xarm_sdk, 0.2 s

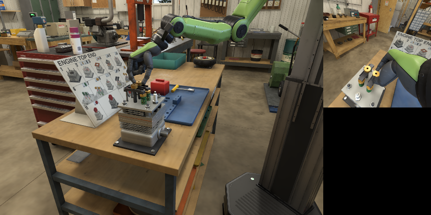R 680 -243 1034, 25 30 -92, 75 -66 -1, 7, tips 16 31 123, 15 64 123, 7 44 70, -10 40 63. Base. Camera 969 365 1240, -48 -77 -42, -85 53 -1
arm.set_servo_cartesian([679.8, -243.4, 1034.3, -179.5, -22.9, 48.8])
arm.set_gripper_position(65)
arm.move_thumb(16.5, 31.2, 123.2)
arm.move_index(15.5, 63.6, 122.9)
arm.move_middle(6.8, 43.6, 70.2)
arm.move_ring(-9.9, 40.1, 62.9)
base.move(0.0, 0.0, 0.0)

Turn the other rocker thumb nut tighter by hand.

arm.set_servo_cartesian([681.7, -244.7, 1050.0, -179.9, -21.9, 49.9])
arm.set_gripper_position(176)
arm.move_thumb(14.5, 21.2, 124.2)
arm.move_index(15.4, 71.6, 125.9)
arm.move_middle(5.8, 42.6, 73.2)
arm.move_ring(-9.9, 40.4, 65.8)
base.move(0.1, 0.0, 0.0)
